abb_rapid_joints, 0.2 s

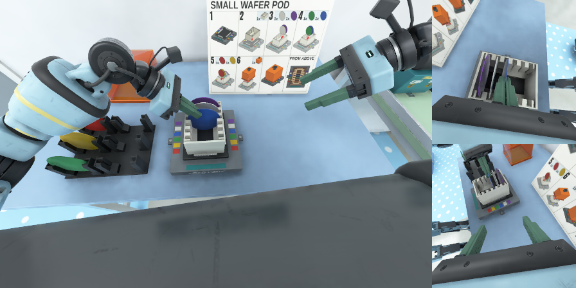R joints 101 80 -60 120 -61 64 -38, 445 -266 1008, 20 68 -70, 96 -28 0, 78. L joints 96 31 -62 105 -87 72 -28, 483 6 931, -5 -66 -75, -100 8 -1, 1. Torso joints 372. Base. Head -8 60. Camera 192 -9 1256, 49 -7 -87, -14 -99 0
T_ROB_R: MoveAbsJ [101.0,80.4,-60.1,120.3,-60.5,64.1,-37.6], vmax, fine, tool0;
T_ROB_R: g_MoveTo 78.1;
T_ROB_L: MoveAbsJ [95.7,31.1,-62.2,105.1,-87.4,71.8,-28.4], vmax, fine, tool0;
T_ROB_L: g_MoveTo 0.7;
Set_torso [372.0];
Set_base [0.0,0.0,0.0];
Set_head [-7.8,60.3];

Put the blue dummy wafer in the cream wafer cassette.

T_ROB_L: MoveAbsJ [96.0,31.0,-62.4,105.1,-87.7,72.1,-28.1], vmax, fine, tool0;
T_ROB_L: g_MoveTo 11.7;
Set_base [-0.2,-0.3,0.0];
